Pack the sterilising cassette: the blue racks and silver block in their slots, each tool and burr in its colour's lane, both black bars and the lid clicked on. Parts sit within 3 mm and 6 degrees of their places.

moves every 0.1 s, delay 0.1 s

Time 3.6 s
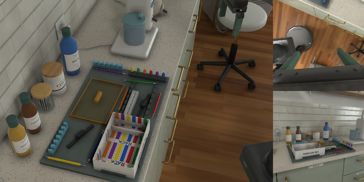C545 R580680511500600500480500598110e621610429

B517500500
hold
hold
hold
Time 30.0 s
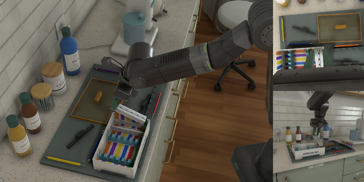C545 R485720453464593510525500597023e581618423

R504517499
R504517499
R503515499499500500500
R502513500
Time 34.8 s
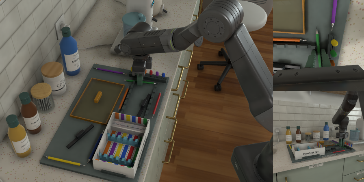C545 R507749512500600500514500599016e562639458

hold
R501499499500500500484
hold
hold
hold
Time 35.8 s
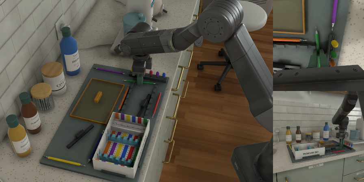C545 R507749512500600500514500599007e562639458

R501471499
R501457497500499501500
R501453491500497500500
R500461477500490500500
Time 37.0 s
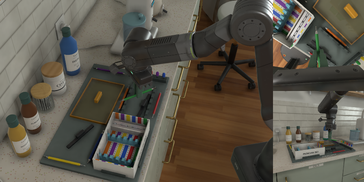C545 R505728467500600501444499583007e576621431

R499501443499473499500
R498501443499473499500
R497503443499473500500
R498505444500474500500
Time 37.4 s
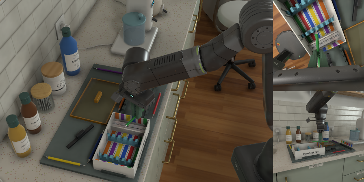C545 R504729443501600501416500554007e578620421

R499507446500476500500
R499508456499481500500
R499508469499487500500
R500504484
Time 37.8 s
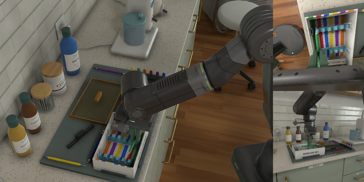C545 R503732425501600501404501529007e577620415

R501501495500498501500
R501499500
hold
R501500500
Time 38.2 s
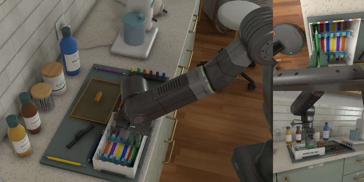C545 R503733423500600501403500526007e577620413

R501505501498500500500
R501510502
R501514502498500500500
R501516501
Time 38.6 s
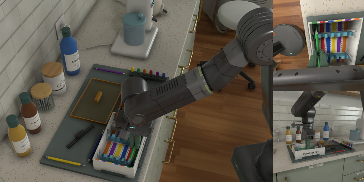C545 R503737423500600498403501525007e575621414

R501513500
R501509500
R501505500
R501503500500500500510
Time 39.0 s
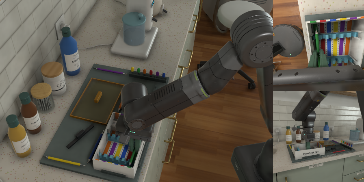C545 R503742423500600498403501525007e572623413

R501501500500500500504
hold
hold
hold
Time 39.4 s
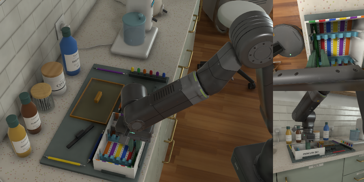C545 R503742423500600498403501526011e571623413

hold
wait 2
R500493503
R500487507
R499479516
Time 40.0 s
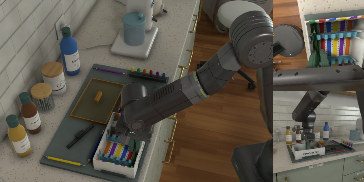C545 R502741424500600498403501526011e573622414

R497474526
R494475537
R493481545501501500489
R493490550
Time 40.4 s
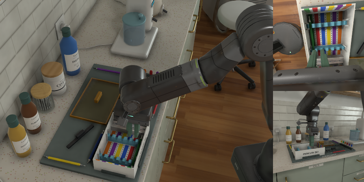C545 R500731437500600498403501526011e575621420

R492497551
R492500552
R492502551501500500500
R492505551
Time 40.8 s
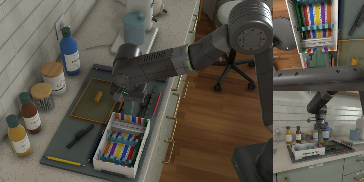C545 R497730456500600498404501526000e571624427

R492510550
R493516547
R494520542502500501500
R496518533
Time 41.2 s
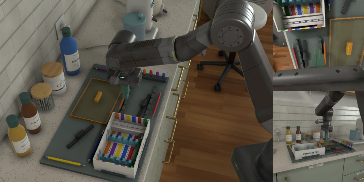C545 R493735480501600499404501526000e561632440

R498514523501500500500
R499507511
hold
R501499499
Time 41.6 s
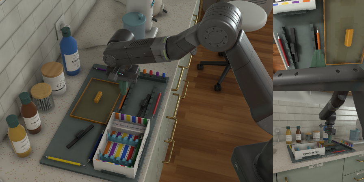C545 R491741488501600500404501526000e558635444

hold
R501501500
R501506500500500501500
R501513501
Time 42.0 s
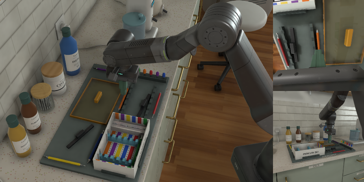C545 R491741488500600500404500526000e558636444

R501515500
R501512500
R501508499
R501505499
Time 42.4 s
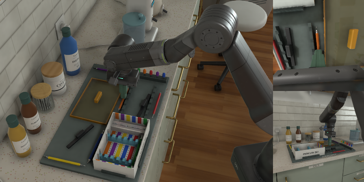C545 R491747489500600500404500526000e556637445

R501502499
R500502499
R497502500
R493502501
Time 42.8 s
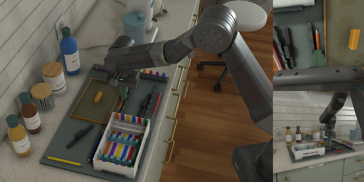C545 R491748489500600500404500526000e555638445

R490502502
R491502502
R494500501
R498497500500500500515
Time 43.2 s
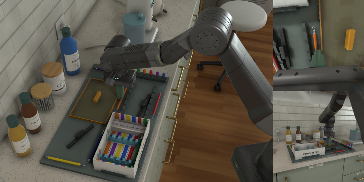C545 R487747490500600500404500526000e553641446

R502491499
R505486498
R507483497
R506485498
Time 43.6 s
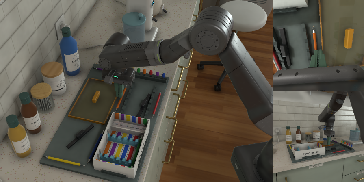C545 R488745490500600500404500526012e555639445

R504490499
hold
R502499499
hold
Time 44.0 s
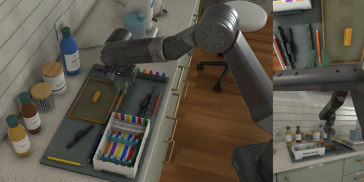C545 R489741489500600500404500526015e557637445

R501500499
R502506499
R503512498
R503514498
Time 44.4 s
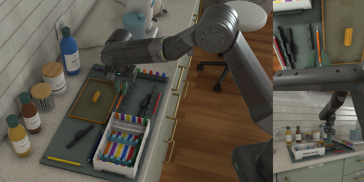C545 R490743489500600500404500526015e556637445

R502511499
R501507500
R500505500
hold
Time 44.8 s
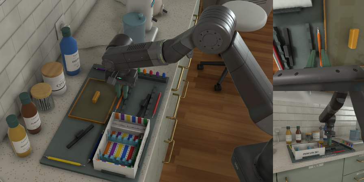C545 R490746489500600500404500526015e555638445

R499506500
R499508500
R499510500
R499511500
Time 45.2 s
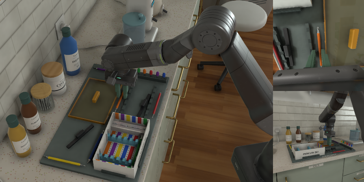C545 R490746489501600500404501526016e555639445

R499512500500500501484
hold
hold
hold
hold
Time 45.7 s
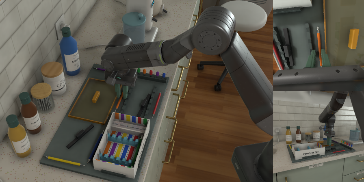C545 R492746488503600499404503526000e555639445

hold
R498506500
hold
hold
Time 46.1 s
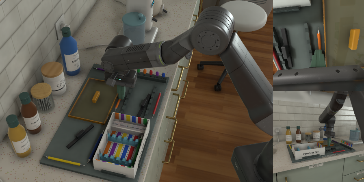C545 R489748489500600500404500526000e554639446

hold
R501506500500500500514
hold
hold
hold
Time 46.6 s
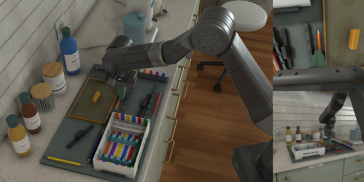C545 R489748489499600500404499526000e555639445

hold
R501506499
R501502499
R501496499
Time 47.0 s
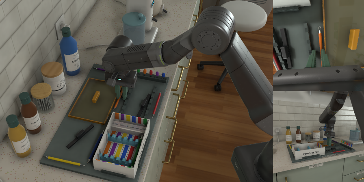C545 R489748489499600500404499526014e555639445

R501487499
R502479499
R502477499
R502481499
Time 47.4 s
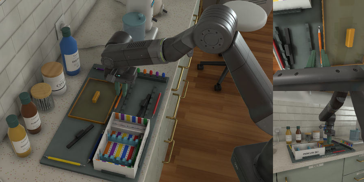C545 R489741489500600500404500526014e557637444

R501487500
hold
hold
hold
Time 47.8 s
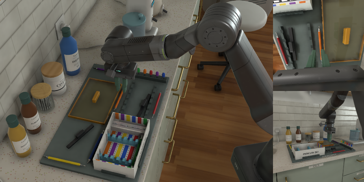C545 R489738489500600500404500526014e558636444

hold
R497509500500499500486
R493518501
R494521501
R499517500
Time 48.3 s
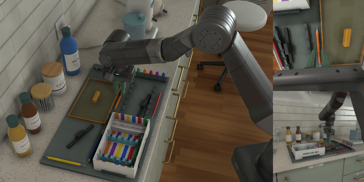C545 R487743490500600500403500526012e556638445

R502511499
R502507499
hold
hold
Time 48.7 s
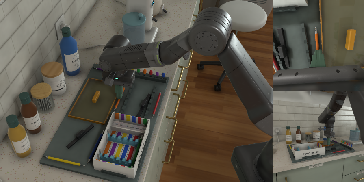C545 R487748490500600500403500526000e553640446

R504501498
R507501497
R510501497
R509501497
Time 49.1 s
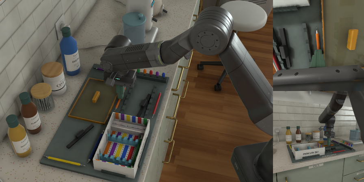C545 R489748489500600500403500526000e555639445

R506499498
R503496498500500500514
R501490499
R499486500
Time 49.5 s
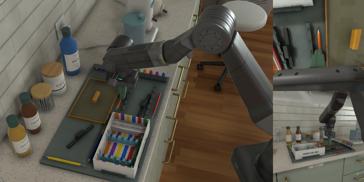C545 R490747489500600500403500526000e556638445

R498485500
R498486500
R499490500
hold
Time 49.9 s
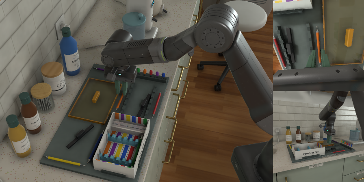C545 R489741489499600500403499526014e557637444

hold
hold
R502507499500501500500
R502515499
R502518499
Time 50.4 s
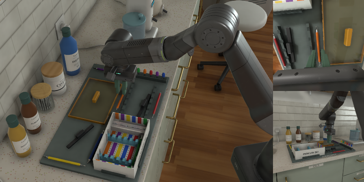C545 R489743489500600500404500526014e556638445

R501516499
R501510499500500500500
R501505499
hold
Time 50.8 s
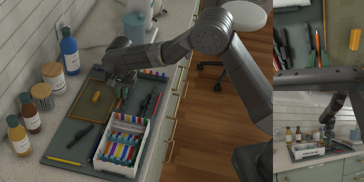C545 R489749489500600500404500526014e554640446

R501500500500500500486
hold
hold
hold
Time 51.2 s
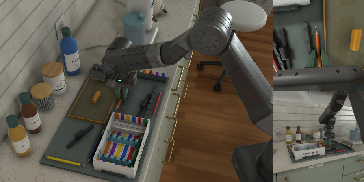C545 R489749489500600500404500526007e554640446

hold
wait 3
R500487493
R499474487
R498463478
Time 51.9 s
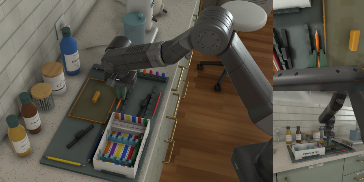C545 R489744487500600500404500526007e556637444

R497460470
R494464461
R493473453
R492485448
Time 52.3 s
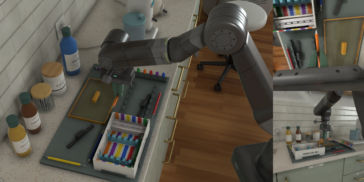C545 R486730471500600500404500526007e561631434

R493495446
R493501445
R492503445
R492506446
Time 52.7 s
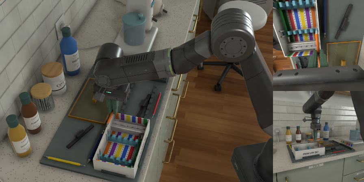C545 R483729451500600500404500526007e562629426

R493508449
R495508458
R496506469
R498503484
